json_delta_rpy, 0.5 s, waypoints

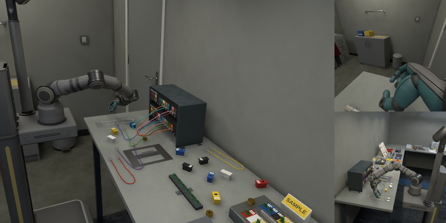R 411 131 62, -68 4 -73, 7 100 0, 13, tips 14 22 91, 14 57 92, 5 37 62. Base. Camera -11 -1476 706, 44 82 -36, 89 -45 5

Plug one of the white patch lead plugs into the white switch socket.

{"arm": {"position": {"x": -44.6, "y": -26.5, "z": -28.5}, "rotation": {"roll": 0.0, "pitch": 0.0, "yaw": 1.2}, "thumb": {"thumb_x": 0.4, "thumb_y": 0.0, "thumb_z": 0.0}, "index": {"index_x": -0.2, "index_y": -0.3, "index_z": -0.1}, "middle": {"middle_x": -0.1, "middle_y": 0.2, "middle_z": -0.1}}, "base": {"forward": -0.1, "left": 0.1, "turn_left": 0.0}}
